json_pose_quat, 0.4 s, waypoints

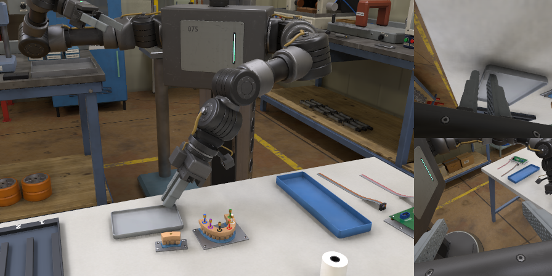R 378 -227 340, -8 90 -42, 99 13 10, 110. L 728 73 22, 29 -47 -84, 85 52 0, 13. Camera 1464 377 480, -89 -26 -37, -28 96 0
{"right": {"position": [0.378, -0.227, 0.340], "rotation": [0.376, -0.534, -0.652, -0.387], "gripper": 0.110}, "left": {"position": [0.728, 0.073, 0.022], "rotation": [0.250, 0.468, 0.836, -0.139], "gripper": 0.013}}

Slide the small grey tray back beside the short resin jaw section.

{"right": {"position": [0.378, -0.226, 0.340]}, "left": {"position": [0.726, 0.074, 0.043], "rotation": [0.248, 0.459, 0.842, -0.134], "gripper": 0.038}}
